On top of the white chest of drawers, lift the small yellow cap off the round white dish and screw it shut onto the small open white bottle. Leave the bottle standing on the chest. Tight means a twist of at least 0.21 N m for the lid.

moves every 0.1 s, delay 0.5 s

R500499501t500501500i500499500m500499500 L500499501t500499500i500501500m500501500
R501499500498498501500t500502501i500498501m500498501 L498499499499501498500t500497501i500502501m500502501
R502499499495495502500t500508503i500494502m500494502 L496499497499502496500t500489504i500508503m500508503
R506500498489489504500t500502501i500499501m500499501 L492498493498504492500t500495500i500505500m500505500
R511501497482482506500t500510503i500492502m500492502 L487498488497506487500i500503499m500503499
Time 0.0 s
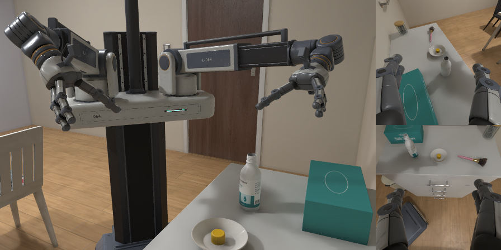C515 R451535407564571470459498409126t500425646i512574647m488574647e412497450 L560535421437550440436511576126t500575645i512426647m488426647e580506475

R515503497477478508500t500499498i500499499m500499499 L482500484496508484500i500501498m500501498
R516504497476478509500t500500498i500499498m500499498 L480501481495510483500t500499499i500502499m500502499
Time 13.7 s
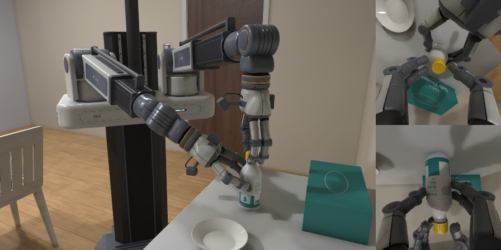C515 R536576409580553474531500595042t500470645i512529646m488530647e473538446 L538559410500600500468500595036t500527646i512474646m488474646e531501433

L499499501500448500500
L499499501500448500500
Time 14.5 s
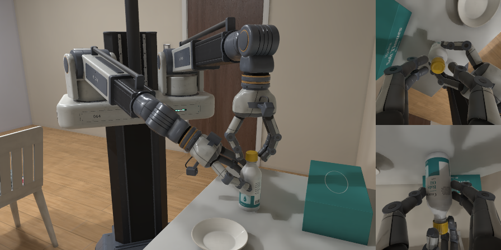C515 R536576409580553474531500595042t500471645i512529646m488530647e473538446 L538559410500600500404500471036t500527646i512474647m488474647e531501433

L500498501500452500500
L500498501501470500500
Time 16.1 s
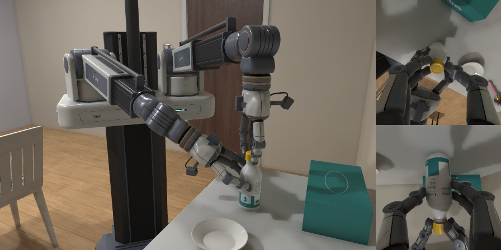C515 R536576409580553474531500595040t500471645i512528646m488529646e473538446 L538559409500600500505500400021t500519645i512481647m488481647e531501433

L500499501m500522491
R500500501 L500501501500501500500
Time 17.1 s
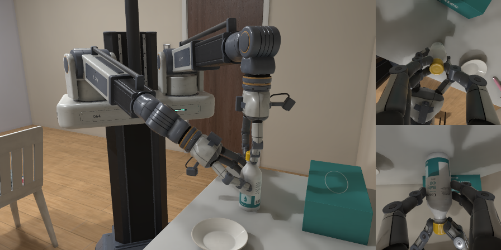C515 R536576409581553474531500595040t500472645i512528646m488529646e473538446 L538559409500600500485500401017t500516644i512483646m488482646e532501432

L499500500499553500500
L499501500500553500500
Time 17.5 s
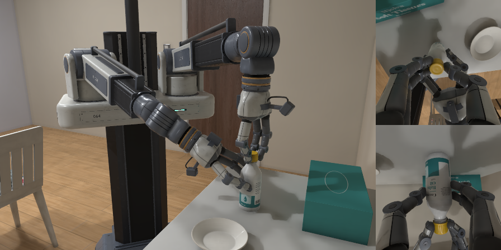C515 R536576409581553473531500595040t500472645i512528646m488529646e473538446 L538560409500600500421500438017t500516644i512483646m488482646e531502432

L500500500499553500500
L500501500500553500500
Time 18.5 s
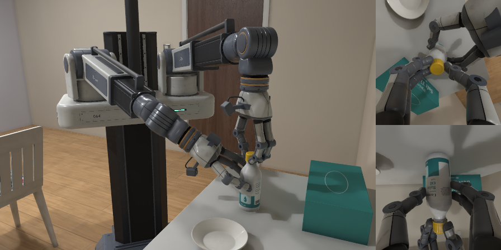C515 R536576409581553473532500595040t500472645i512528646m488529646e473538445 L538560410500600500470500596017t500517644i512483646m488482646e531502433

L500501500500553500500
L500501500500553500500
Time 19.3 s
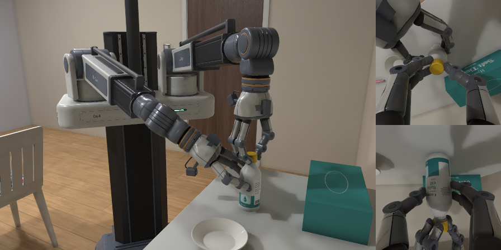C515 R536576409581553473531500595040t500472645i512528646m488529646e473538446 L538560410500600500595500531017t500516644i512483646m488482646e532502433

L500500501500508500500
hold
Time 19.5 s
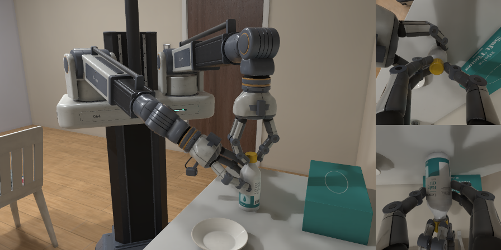C515 R536576409580553473532500595040t500472645i512528646m488529646e473538446 L539560410500600500600500496017t500516644i512483646m488483646e532502433

L500500501
Rt500526491i500477493
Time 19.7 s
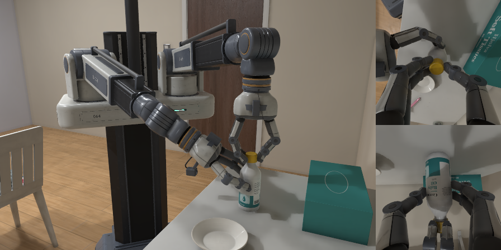C515 R536576409580553473532500595040t500472645i512529647m488530647e473538446 L539560410500600500596500473017t500516644i512483646m488483646e532502433

Lt500482492i500517494m500514494
R500500500 L500499501t500494498i500506499m500505499
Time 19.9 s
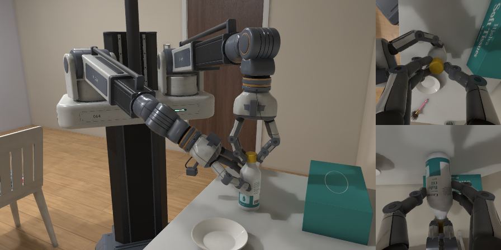C515 R536576409580553473532500595040t500472645i512529647m488530647e473538446 L539560409500600500594500465016t500516644i512482646m488484646e532502433

R500499500t500520494i500482495m500481495 L500498501t500501500i500499500m500499500
R500499500t500507499i500494499m500493499 Lt500502500i500498500m500498500
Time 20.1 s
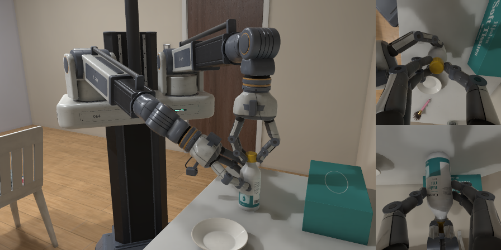C515 R536576409580553473532500595040t500473645i512529647m488530647e473538446 L539560410500600500593500464016t500516644i512482646m488484646e532502433

Rt500499500i500501500m500501500 Lt500503500i500497500m500496500
Rt500498500i500502500m500502500 Lt500503500i500497500m500495500
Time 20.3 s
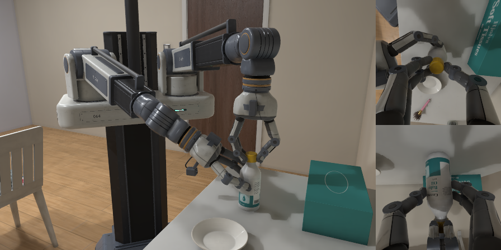C515 R536576409580553473532500595040t500472645i512529647m488530647e473538446 L539560409500600500593500464016t500516644i512482646m488484646e532502433

R500499500t500497500i500503500m500503500 Lt500512500i500489500m500486500
Rt500496500i500504500m500504500 Li500491500m500486500
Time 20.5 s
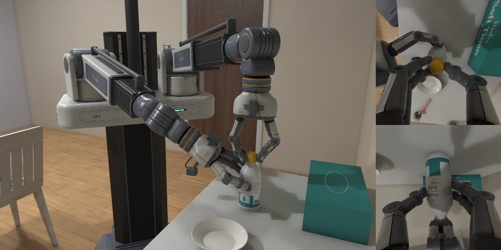C515 R536576409580553473532500595040t500472645i512529647m488530647e473538446 L539560409500600500593500464018t500517645i512481647m488484646e532502433

Rt500487500i500512500m500511500 Lm500491500
Rt500485500i500514500m500513500
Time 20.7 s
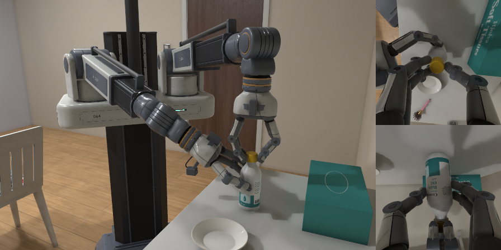C515 R536576409580553473532500595041t500471645i512530647m488531647e473538446 L539560409500600500593500464021t500519645i512479647m488483646e532502433

Ri500511500
Rm500505499
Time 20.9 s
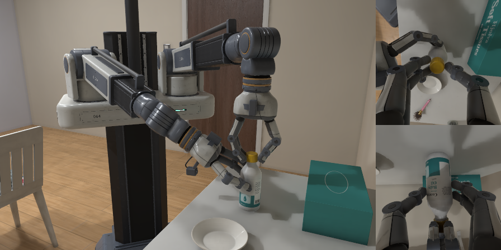C515 R536576409580553474531500595045t500470645i512531647m488532647e473538446 L539560410500600500593500464026t500521645i512477647m488480646e532502433

Rt500497500
hold
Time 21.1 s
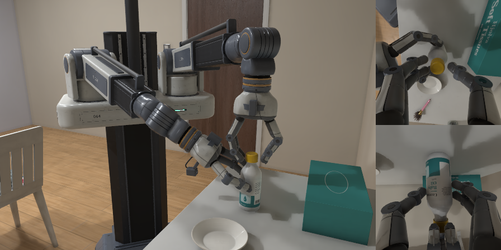C515 R536576409580553474531500595049t500467645i512533647m488535647e473538446 L539560410500600500593500464042t500530645i512470647m488470646e532502433

hold
hold
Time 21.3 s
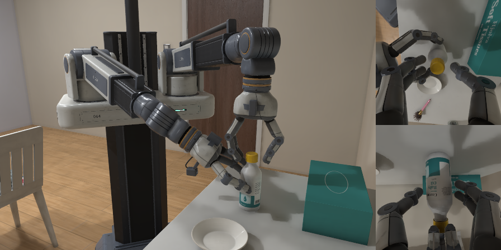C515 R536576409580553474531500595069t500457645i512543647m488543647e473538445 L539560410500600500593500464045t500531645i512469647m488469646e532502433

hold
L499495501
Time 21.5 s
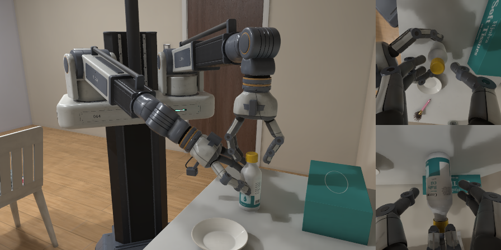C515 R536576409580553474531500595075t500453645i512546647m488546647e473538445 L539560409500600500593500464045t500532645i512469647m488469646e532502433

R499498501 L499491502
R496498502 L499485503
R492496503 L498481506
R486494506 L497480510
R480492508 L496481513
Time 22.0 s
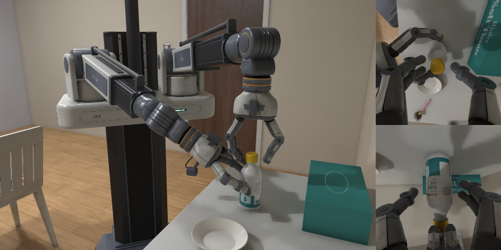C515 R536576409580553474531500595076t500453645i512546647m488546646e473538445 L539560409500600500593500464046t500532645i512469647m488469646e532501433

R474490509 L495484516
R471489510 L494487519
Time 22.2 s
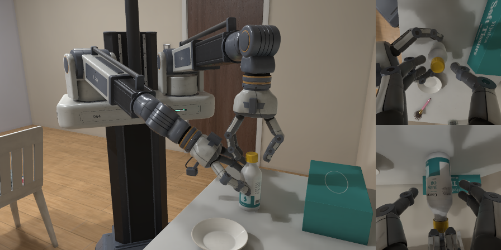C515 R536576409580553474531500595076t500453645i512546647m488546646e473538446 L539558410500600500593500464046t500532645i512469647m488469646e532499434

R470489510 L493491521
R472490510 L493494521
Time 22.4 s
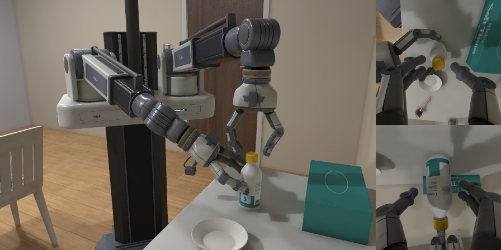C515 R534575410580553474531500595076t500453645i512546647m488546646e470537447 L538554411500600500593500464046t500532645i512469647m488469646e531496435

R478492508 L495496516
R486495505 L497498510
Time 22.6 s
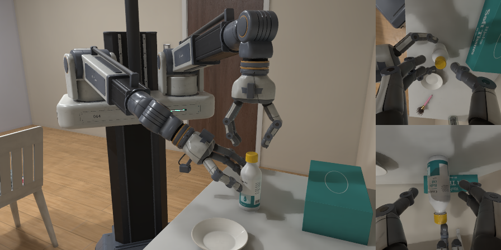C515 R529574411580553474531500595076t500453645i512546647m488546646e465535449 L537550414500600500593500464046t500532645i512469647m488469646e530493438

R494497502 L498499505
hold
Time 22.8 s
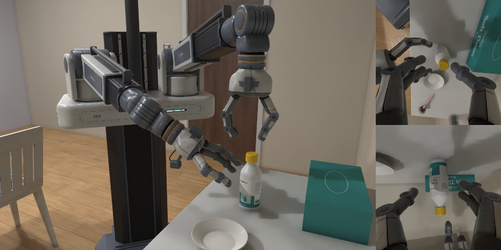C515 R523571413580553474531500595076t500453645i512546647m488546646e460533452 L536548418500600500593500464046t500532645i512469647m488469646e529492443

R500499501
hold
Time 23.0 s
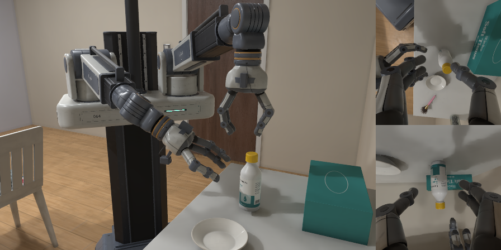C515 R517569415580553474531500595076t500453645i512546647m488546646e455532454 L535547422500600500593500464046t500532645i512469647m488469646e528491446

hold
hold
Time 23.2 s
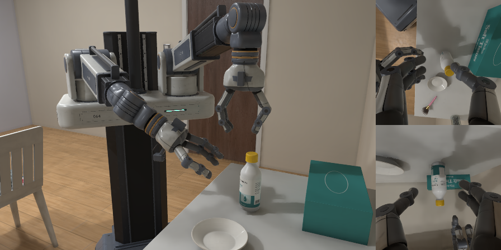C515 R515569416580553474531500595076t500453645i512546647m488546646e454532454 L534547424500600500593500464046t500532645i512469647m488469646e527491447

hold
hold
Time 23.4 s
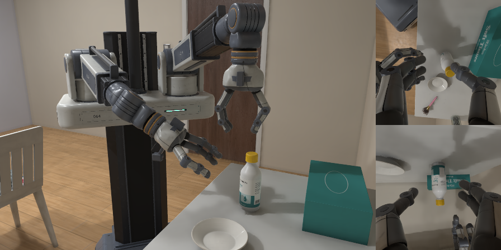C515 R515569416580553474531500595076t500453645i512546647m488546646e454531454 L534547424500600500593500464046t500532645i512469647m488469646e527491447

hold
hold
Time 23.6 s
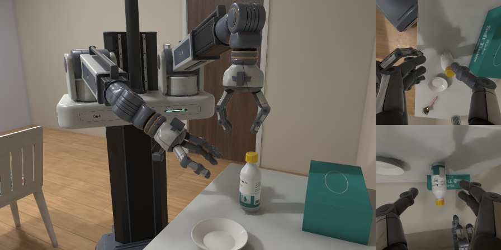C515 R515569416580553474531500595076t500453645i512546647m488546646e454532454 L534547424500600500593500464046t500532645i512469647m488469646e527491447

hold
hold
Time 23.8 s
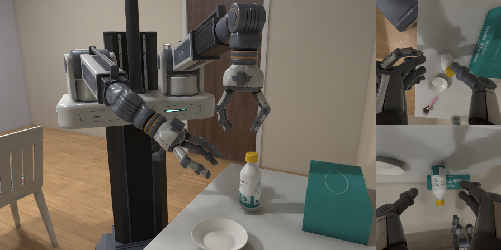C515 R515569416580553474531500595076t500453645i512546647m488546646e454532454 L534547424500600500593500464046t500532645i512469647m488469646e527491447

hold
hold
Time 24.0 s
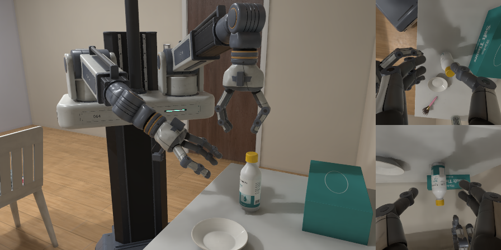C515 R515569416580553474531500595076t500453645i512546647m488546646e454532454 L534547424500600500593500464046t500532645i512469647m488469646e527491447

done
